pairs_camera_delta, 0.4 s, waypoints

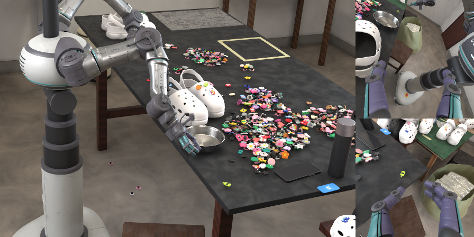R 56 93 1779, 66 76 -1, -29 24 -93, 30, tips 0 -21 96, 8 20 97, -8 20 97. L -163 -242 2225, 7 85 -53, -83 -24 -50, 83, tips 0 50 96, 8 -49 97, -8 -49 97. Camera 1004, 6 -89 -45

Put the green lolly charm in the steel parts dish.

R: position x=+50 y=+40 z=+47 rotation rx=-0.6 ry=-5.0 rz=+3.0 grip=+2 thumb thumb_x=+0 thumb_y=-1 thumb_z=+0 index index_x=+0 index_y=+1 index_z=+0 middle middle_x=+0 middle_y=+1 middle_z=+0 | L: position x=+0 y=+0 z=+0
